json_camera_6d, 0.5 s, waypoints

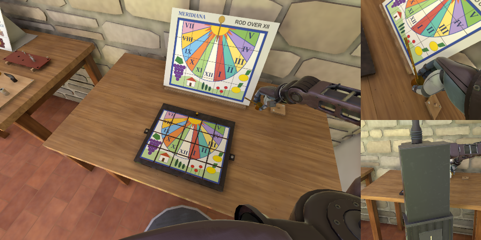R 319 -60 656, 1 56 83, -23 -80 55, 16, tips 13 23 105, 20 53 105, 5 51 105, -9 36 47, -18 35 43. Base. Camera 1431, 0 -56 -83
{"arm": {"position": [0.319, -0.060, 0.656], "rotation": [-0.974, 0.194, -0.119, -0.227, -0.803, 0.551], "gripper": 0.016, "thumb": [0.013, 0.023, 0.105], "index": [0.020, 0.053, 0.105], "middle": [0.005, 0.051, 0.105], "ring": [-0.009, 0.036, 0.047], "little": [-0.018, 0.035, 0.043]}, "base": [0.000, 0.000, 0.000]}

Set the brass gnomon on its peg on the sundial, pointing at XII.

{"arm": {"position": [0.172, -0.050, 0.649], "rotation": [-0.672, 0.615, -0.413, -0.741, -0.552, 0.383], "gripper": 0.002, "thumb": [0.014, 0.035, 0.101], "index": [0.019, 0.046, 0.103], "middle": [0.005, 0.046, 0.103], "ring": [-0.009, 0.036, 0.047], "little": [-0.018, 0.035, 0.043]}, "base": [0.000, 0.000, 0.000]}
